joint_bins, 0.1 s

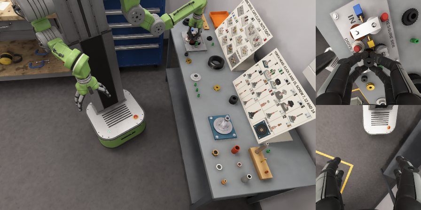R joints -8 -67 95 84 121 146 39, 330 -161 966, 0 0 -100, 0 100 0, 126, tips 18 -74 147, 18 74 147, -18 74 147, -18 -74 147. L joints 83 7 30 74 56 -142 -168, 133 644 872, 0 0 -100, 77 64 0, 2, tips 18 10 147, 18 -8 147, -18 -7 147, -18 9 147. Torso joints 748. Base. Camera 953 -222 1761, -45 32 -83, 55 83 2

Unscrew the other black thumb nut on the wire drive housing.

128 128 128 128 128 128 128 255 128 128 128 128 128 128 128 128 128 128 128 128 128 128 128 128 128 128 128 0 128 120 122 128 139 119 128 139 120 128 117 120 128 128 128 128
